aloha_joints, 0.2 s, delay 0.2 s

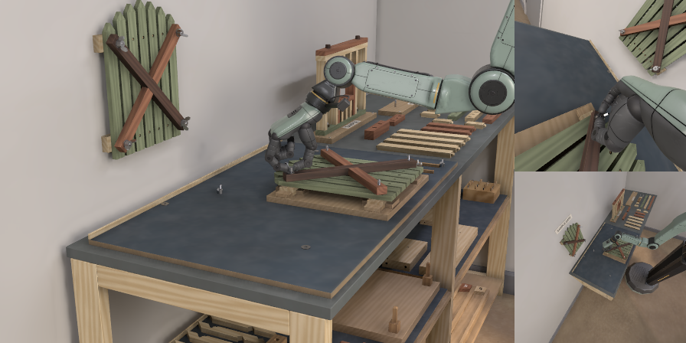R joints -7 10 90 16 -67 -26, 622 136 78, 0 0 -100, 86 51 0, 2, tips 22 40 129, 24 70 130, 8 53 80, -13 50 71. Torso joints 801. Base. Camera -33 1626 580, 43 -86 -29, -90 -44 -2
[-0.124, 0.178, 1.579, 0.271, -1.170, -0.446, 0.02, 0.022, 0.040, 0.129, 0.024, 0.070, 0.130, 0.008, 0.053, 0.080, -0.013, 0.050, 0.071, 0.801, 0.000, 0.000, 0.000]

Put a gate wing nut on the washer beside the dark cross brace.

[-0.162, 0.151, 1.613, 0.153, -1.132, -0.246, 0.00, 0.023, 0.043, 0.128, 0.025, 0.067, 0.129, 0.008, 0.053, 0.080, -0.013, 0.050, 0.071, 0.801, 0.000, 0.000, 0.000]
